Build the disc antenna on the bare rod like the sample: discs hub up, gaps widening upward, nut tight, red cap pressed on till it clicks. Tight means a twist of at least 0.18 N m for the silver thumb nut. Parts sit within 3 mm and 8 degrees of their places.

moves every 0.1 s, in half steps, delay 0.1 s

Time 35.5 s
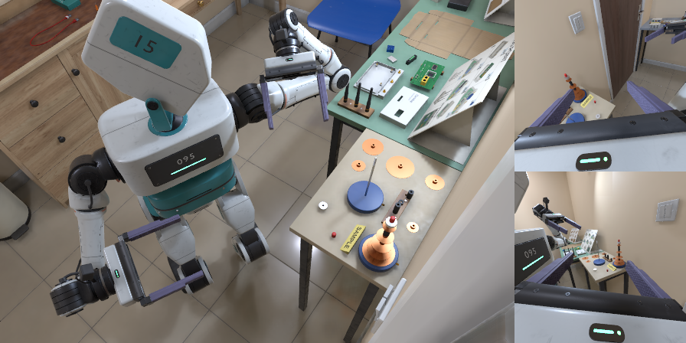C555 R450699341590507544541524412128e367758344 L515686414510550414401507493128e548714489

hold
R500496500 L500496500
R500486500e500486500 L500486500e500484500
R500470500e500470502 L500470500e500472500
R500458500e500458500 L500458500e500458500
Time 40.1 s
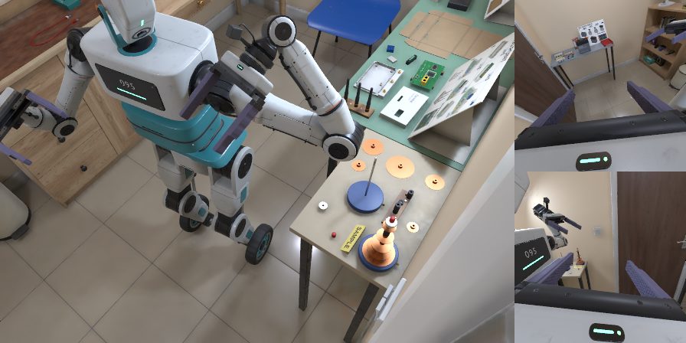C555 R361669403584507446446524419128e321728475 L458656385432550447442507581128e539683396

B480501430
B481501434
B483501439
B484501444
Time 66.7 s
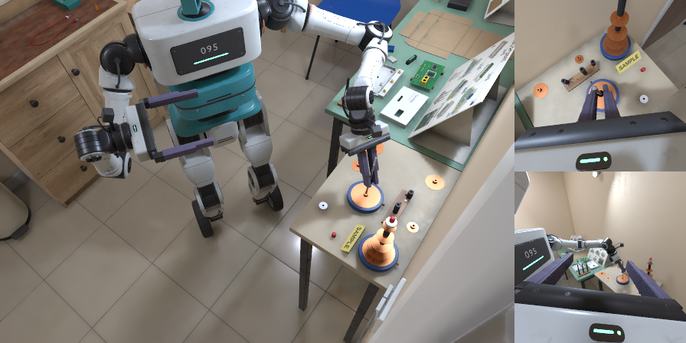C555 R459668410594507532530524408128e377728423 L567745404519588457408500460014e579692503

L500562500
L500530500500500500520
L500510502
hold
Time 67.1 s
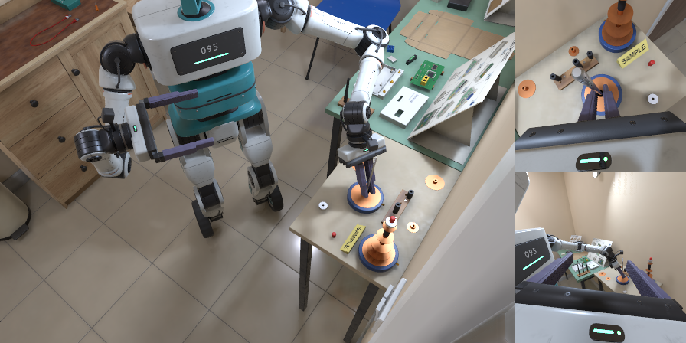C555 R459668410594507532530524408128e377728423 L567757404519588457408500460014e577696504

hold
hold
hold
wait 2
L489480529
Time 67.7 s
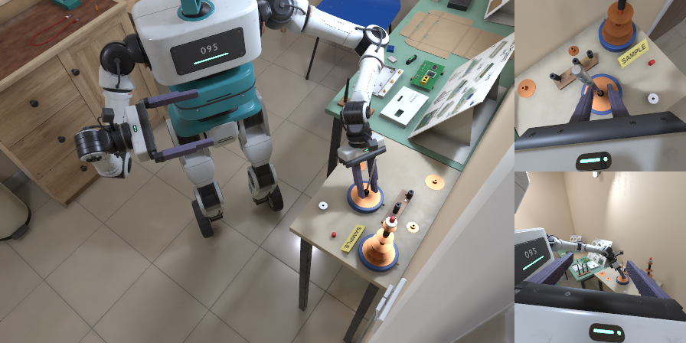C555 R459668410594507532530524408128e377728423 L567757404519588457408500460034e577696504

L481464562500498500497
L498474585498490498500
L520496595498484498500
L536510597498478500500
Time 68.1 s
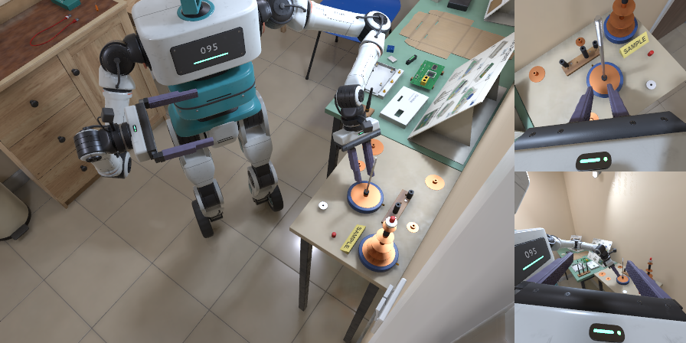C555 R459668410594507532530524408128e377728423 L566752418522588457410501456034e580691514

L544516599498476500500
L546518599498476498500
L546518599498476498500
L546516599498478500500
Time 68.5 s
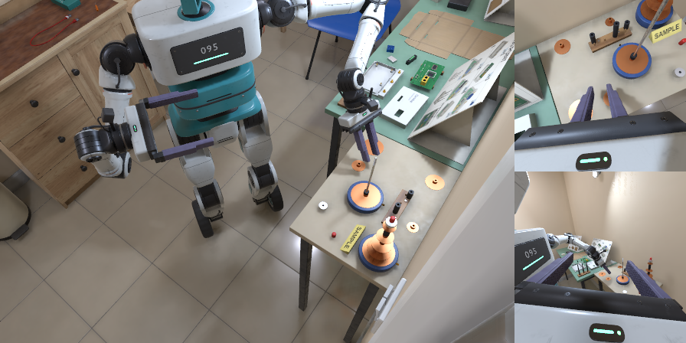C555 R459668410594507532530524408128e377728423 L576755439530586460420500441031e580676532

L543516593498478500500
L527510557
L509504520500496500500
hold
